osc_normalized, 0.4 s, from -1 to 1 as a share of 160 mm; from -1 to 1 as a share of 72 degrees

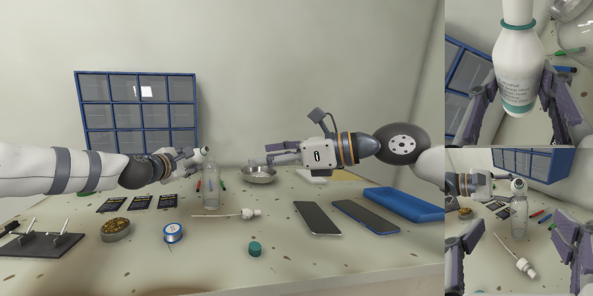R 540 -157 189, 65 72 -26, 74 -67 0, 89. L 706 22 135, 89 -42 -19, -38 -42 -83, 49. Camera 148 -11 306, 97 -12 -23, -12 -99 0

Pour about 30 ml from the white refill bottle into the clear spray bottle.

[0.000, 0.000, 0.000, 0.000, 0.000, 0.000, -0.49, 0.017, 0.017, 0.045, 0.085, -0.076, 0.000, 0.27]
